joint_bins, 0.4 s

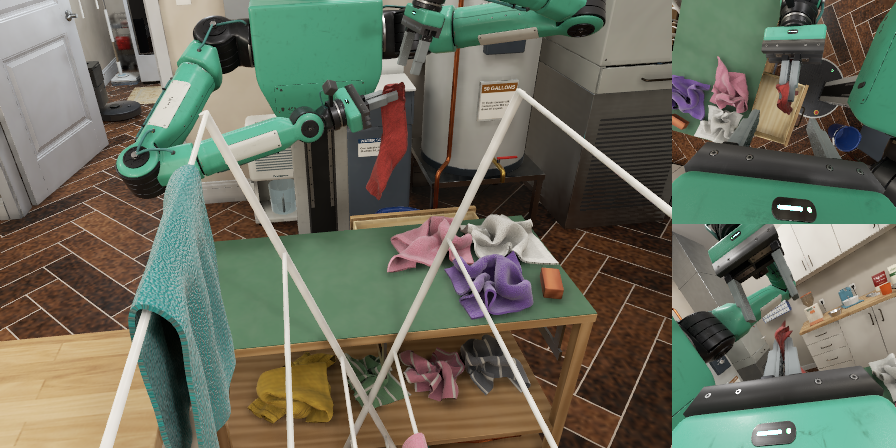R joints 59 26 -84 130 -123 -1 -156, 309 153 1130, -17 96 21, 93 23 -30, 4. L joints 109 63 -67 142 -53 90 5, 306 192 1195, 4 -28 -96, -99 -15 0, 70. Torso joints 650. Base. Camera 1498 -81 1531, -85 7 -53, 10 99 -4

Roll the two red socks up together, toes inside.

132 129 124 127 178 124 199 1 122 149 134 129 132 125 110 163 128 128 128 128
